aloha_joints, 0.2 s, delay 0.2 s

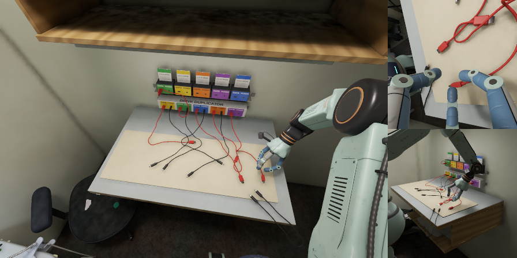R joints 14 46 92 20 68 22, 422 -36 896, -39 40 -83, 53 -64 -56, 31, tips 0 -29 147, 18 11 147, -19 11 146. Torso joints 306. Base. Head 8 50. Camera 47 221 1554, 64 9 -77, 14 -99 0
[0.251, 0.799, 1.613, 0.348, 1.183, 0.392, 0.22, 0.000, -0.029, 0.147, 0.018, 0.011, 0.147, -0.019, 0.011, 0.146, 0.306, 0.000, 0.000, 0.000, 0.141, 0.871]

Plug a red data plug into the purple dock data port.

[0.195, 0.860, 1.497, 0.213, 1.295, 0.254, 0.08, 0.000, -0.016, 0.144, 0.008, 0.004, 0.142, -0.008, 0.004, 0.141, 0.306, 0.000, 0.000, 0.000, 0.141, 0.872]
